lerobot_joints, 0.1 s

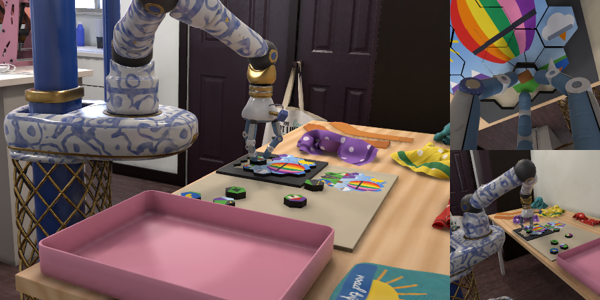R joints -114 -64 -104 128 -76 63 -138, 414 -38 48, 1 1 -100, -97 -25 -1, 26, tips 0 -19 146, 19 11 146, -19 11 146. Torso joints 535. Base. Camera 565 -1330 382, -18 95 -24, 98 19 3
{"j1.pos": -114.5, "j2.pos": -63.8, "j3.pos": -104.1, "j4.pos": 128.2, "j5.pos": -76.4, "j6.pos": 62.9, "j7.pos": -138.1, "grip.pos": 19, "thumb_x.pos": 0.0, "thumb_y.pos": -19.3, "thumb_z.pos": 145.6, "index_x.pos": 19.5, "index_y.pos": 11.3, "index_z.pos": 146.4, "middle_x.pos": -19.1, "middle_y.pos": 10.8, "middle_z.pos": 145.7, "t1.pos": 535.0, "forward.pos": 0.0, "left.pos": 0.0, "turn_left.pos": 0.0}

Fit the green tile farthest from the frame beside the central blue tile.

{"j1.pos": -114.7, "j2.pos": -64.3, "j3.pos": -105.1, "j4.pos": 128.3, "j5.pos": -77.5, "j6.pos": 62.4, "j7.pos": -137.7, "grip.pos": 9, "thumb_x.pos": 0.0, "thumb_y.pos": -3.2, "thumb_z.pos": 137.6, "index_x.pos": -2.4, "index_y.pos": -1.6, "index_z.pos": 134.0, "middle_x.pos": 1.9, "middle_y.pos": -1.2, "middle_z.pos": 133.6, "t1.pos": 535.1, "forward.pos": -0.1, "left.pos": 0.2, "turn_left.pos": 0.0}
